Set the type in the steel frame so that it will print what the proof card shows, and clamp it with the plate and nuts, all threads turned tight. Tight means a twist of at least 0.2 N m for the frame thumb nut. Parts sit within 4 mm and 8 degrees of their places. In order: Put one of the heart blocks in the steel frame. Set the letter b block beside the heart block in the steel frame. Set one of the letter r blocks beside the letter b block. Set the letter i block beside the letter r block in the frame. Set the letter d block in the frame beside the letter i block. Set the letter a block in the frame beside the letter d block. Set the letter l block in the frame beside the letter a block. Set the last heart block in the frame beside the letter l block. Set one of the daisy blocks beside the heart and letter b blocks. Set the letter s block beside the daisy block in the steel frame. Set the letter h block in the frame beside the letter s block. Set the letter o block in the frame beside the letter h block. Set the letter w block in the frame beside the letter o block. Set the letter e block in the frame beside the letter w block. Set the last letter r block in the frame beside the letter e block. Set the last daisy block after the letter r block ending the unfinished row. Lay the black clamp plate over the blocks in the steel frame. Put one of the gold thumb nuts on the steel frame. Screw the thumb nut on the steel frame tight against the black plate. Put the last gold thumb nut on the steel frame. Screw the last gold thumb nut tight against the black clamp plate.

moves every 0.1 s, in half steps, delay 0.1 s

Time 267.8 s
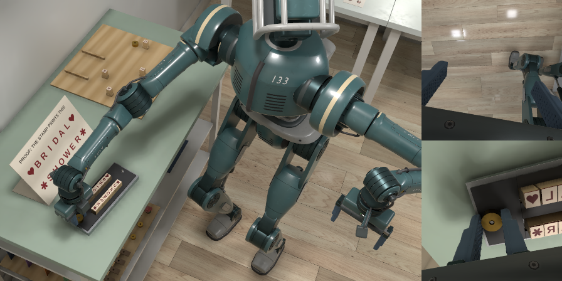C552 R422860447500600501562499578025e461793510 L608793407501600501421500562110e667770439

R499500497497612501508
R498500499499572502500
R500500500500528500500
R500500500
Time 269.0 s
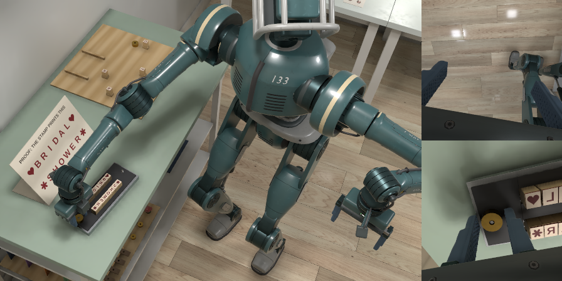C552 R422860447500600501542500591034e461793510 L608793407501600501421500562110e667770439

R500500500500380500500
R500500500500382500500
R500500500502382501500
R500500500502382501500
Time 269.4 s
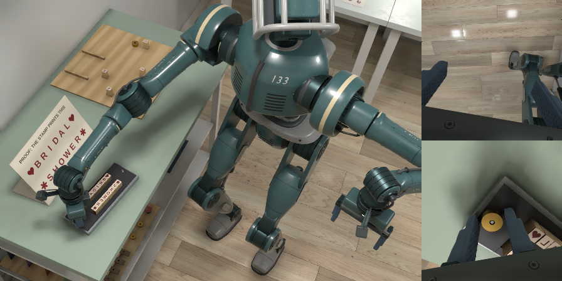C552 R422860446500600500457500590034e460793510 L608793407501600501421500562110e667770439

R500500500500382500500
R499500502500380500500
R499500502500382500500
R501500498502382501500
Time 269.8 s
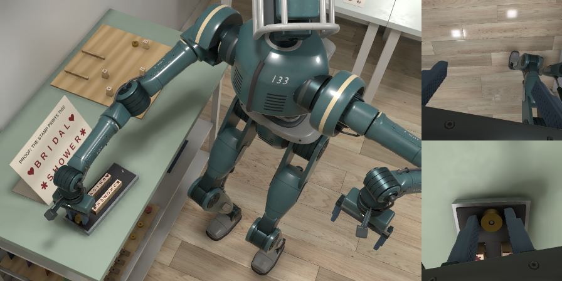C552 R422860447500600500403500525034e460792511 L608793407501600501421500562110e667770439

R501500498502390501478
R500500500500428500500
hold
R500500500500496500500
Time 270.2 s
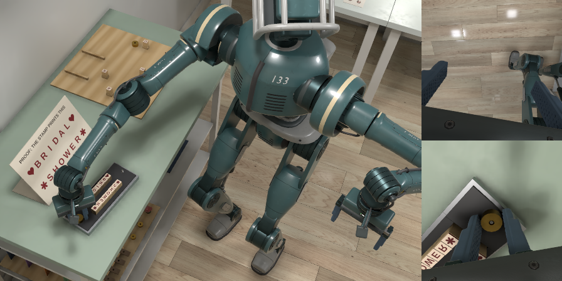C552 R422860446500600500411500454025e459791511 L608793407500600501421500562110e667770439

R500500500500508500500
R500500500500548500500
R500502500500592500500
R500502500498614499500e503510499
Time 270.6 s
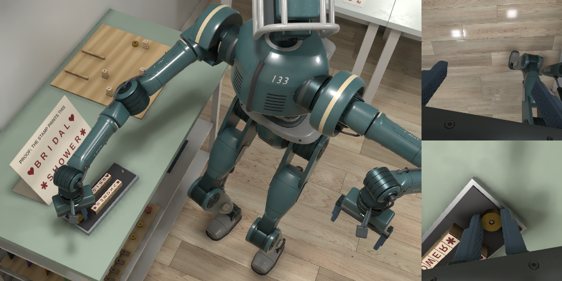C552 R422860447500600500406500465024e459791511 L608793407501600501421500562110e667770439

R498500499497620501500
R500500500499620502500
R500500500500620500500
R498500499500622500500
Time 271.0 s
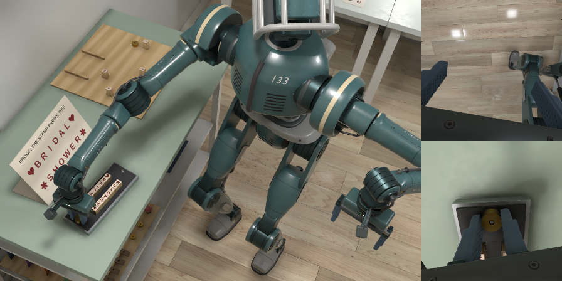C552 R423860447500600500412500547024e460793511 L608793407501600501421500562110e667770439

R498500499500622500500
R498500499498620499500
R500500500498620499500
R500500500498620499500
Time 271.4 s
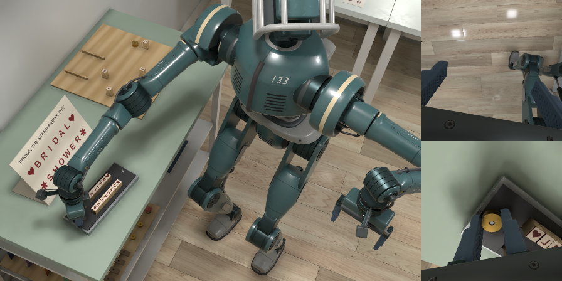C552 R422860447500600500480500598025e460793510 L608793407501600501421500562110e667770439

R500500500500620500500
R501500498498618499500
R501500498497618501500e504510500
R498500499497622501500
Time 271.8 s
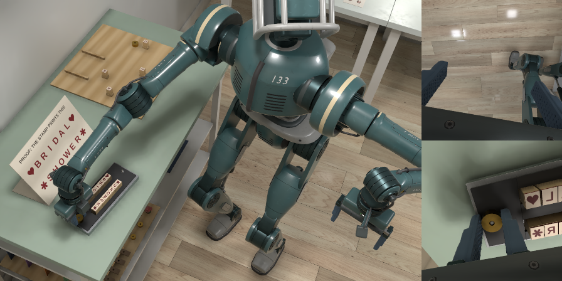C552 R422860447500600501562499579025e461793510 L608793407501600501421500562110e667770439

R498500499498612499500
R498500499498572499500
hold
R498500499499506502500
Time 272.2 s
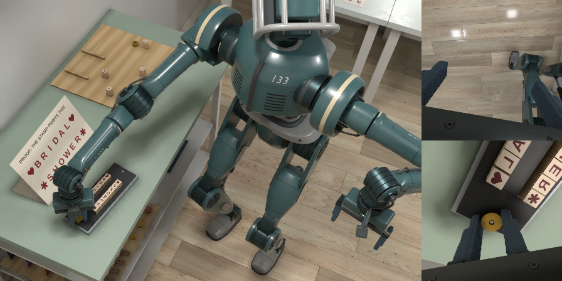C552 R423860447501600500599499517025e462794509 L608793407501600501421500562110e667770439

hold
hold
R498500499500502500510
hold
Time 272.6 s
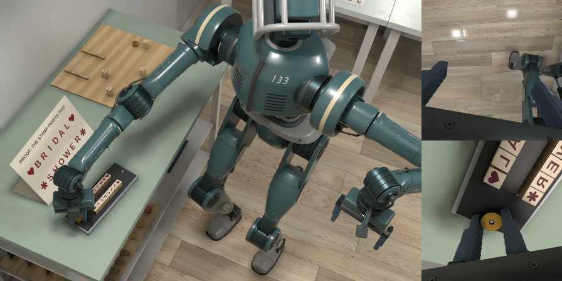C552 R423860447500600500599499515025e462794510 L608793407500600501421500562110e667770439

R500500500
hold
R500500500500492500500
R500500500502452501500
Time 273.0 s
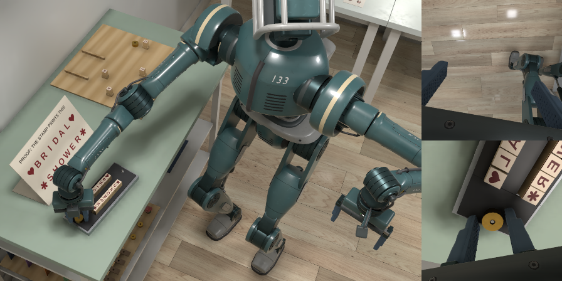C552 R422860447501600500599499515034e462794510 L608793407501600501421500562110e667770439

R500498500502408501500
R500498500502384501500
R500500500500380500500
R503502499500380500500
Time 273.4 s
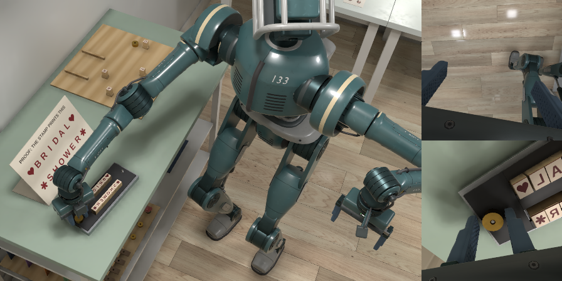C552 R422859447500600501568500573034e461793510 L608793407501600501421500562110e667770439

R500500500502382501500
R500500500502382501500
R500500500500382500500
R500500500500382500500
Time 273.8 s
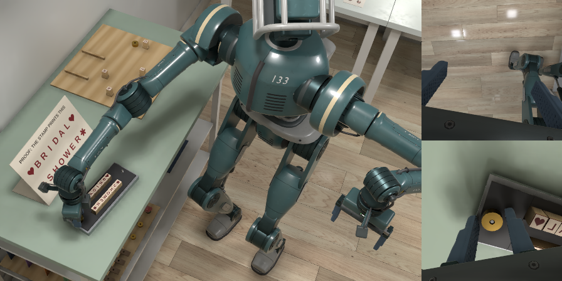C552 R423860447500600501489499599034e461792510 L608793407500600501421500562110e667770439

R500500500502380501500
R500500500502380501500e500504500
R500500500500382500500
R500502500500382500500
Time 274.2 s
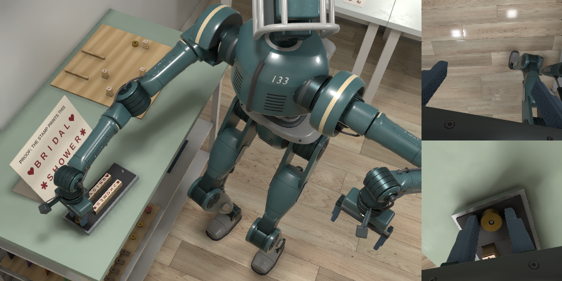C552 R422860447500600500416500555034e460792511 L608793407501600501421500562110e667770439

R500500500500382500500
R500500500502380501500
R500500500502388501477
R500500500500430500500
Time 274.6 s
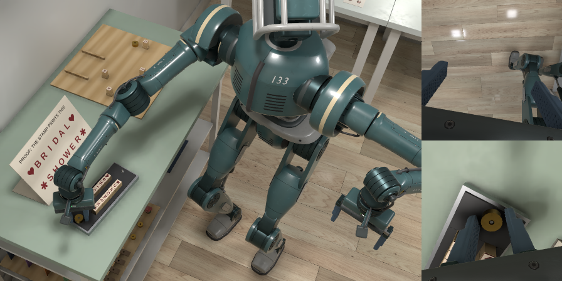C552 R422860447500600500404500471034e459792511 L608793407500600501421500562110e667770439

R500500500500476500500
R500500500500496500500
R500500500500508500500
R500500500500548500500
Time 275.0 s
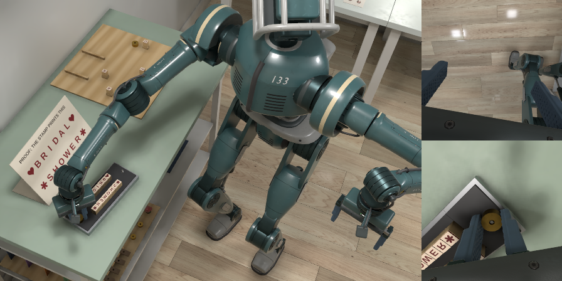C552 R423860446500600500412500453024e459792511 L608793407501600501421500562110e667770439

R500500500500592500500
R500500500498614499500
R500500500498620499500
R500500500500620500500
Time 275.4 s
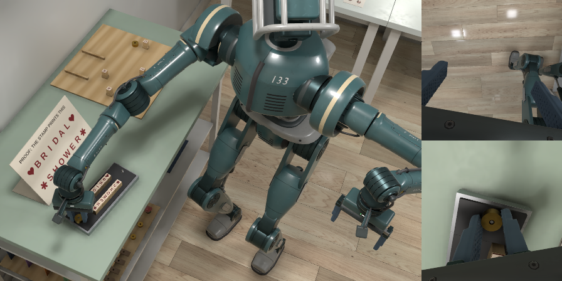C552 R422860447500600500401500517026e459792511 L608793407501600501421500562110e667770439

R498500499499620502500
R498500499499620502500
R500500500498620499500e506508496
R500500500500620500500
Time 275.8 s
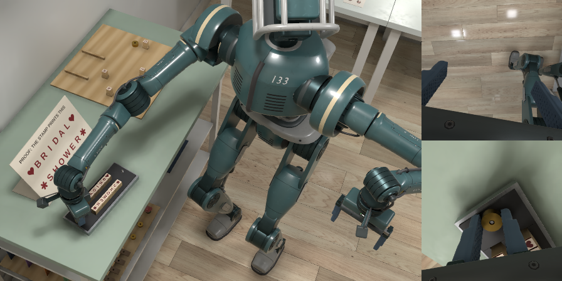C552 R422860447500600500450500586025e460792511 L608793407501600501421500562110e667770439

R500500500498620499500
R500500500498622499500
R500500500498620499500
R500500500498620499500
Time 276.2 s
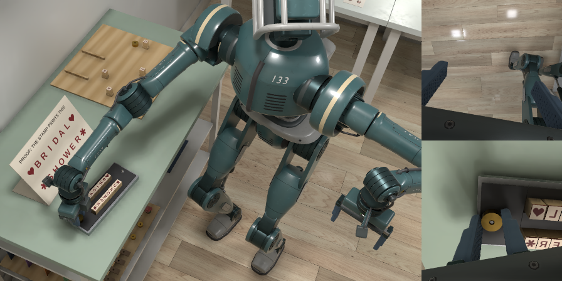C552 R422860447500600501534500594025e461793510 L608793407501600501421500562110e667770439

R501500498498618499500
R498500499498620499500
R498500499498612499508
R498500499499572502500
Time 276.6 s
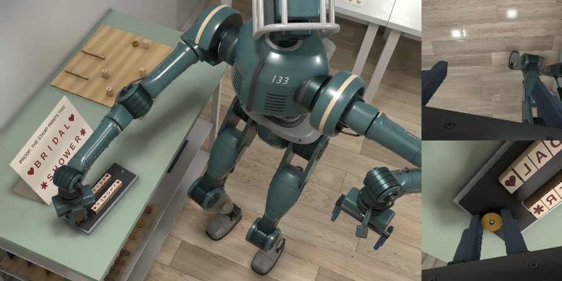C552 R423860447501600501594499535024e461793510 L608793407500600501421500562110e667770439

R500500500499528502500
R500500500
R500500500500492500500
R501500498500452500500
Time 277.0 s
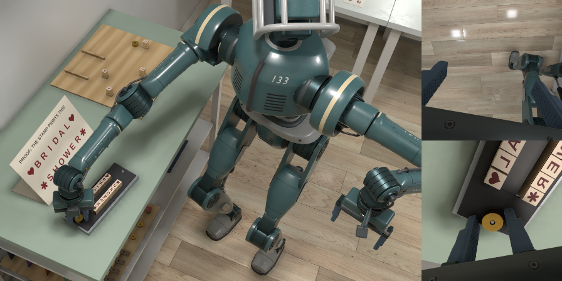C552 R422860447500600500599500515034e461794510 L608793407501600501421500562110e667770439

R500500500500408500500
R498500499502384501500
R500500500502380501500
R502500501502382501500
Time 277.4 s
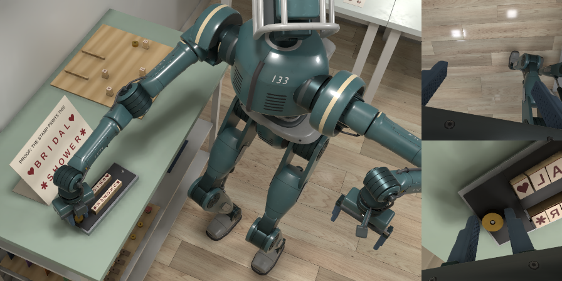C552 R422860446500600500569500573034e461793510 L608793407501600501421500562110e667770439

R499502502502382501500e500504500
R500500500500382500500
R501500498502380501500
R500500500502380501500
